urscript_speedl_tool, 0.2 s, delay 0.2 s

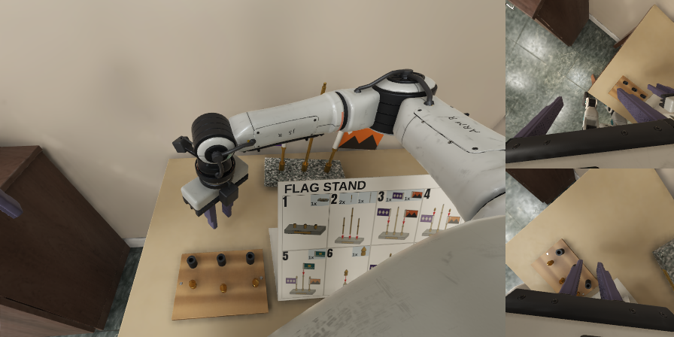R -80 469 288, -8 99 8, 69 0 72, 34. L -351 232 106, 0 100 1, 66 -1 75, 128. Base. Head -28 46. Camera 602, 0 72 69, 100 0 0

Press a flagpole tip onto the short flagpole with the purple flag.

speedl(in_tool([-0.081, -0.191, 0.092, 0.00, -0.17, 0.50]), a=5) # right
rq_move(188) # right
speedl(in_tool([0.000, 0.000, 0.000, 0.00, 0.00, 0.00]), a=5) # left
rq_move(0) # left
set_base([0.000, 0.000, 0.00])
set_head([0.00, 0.00])
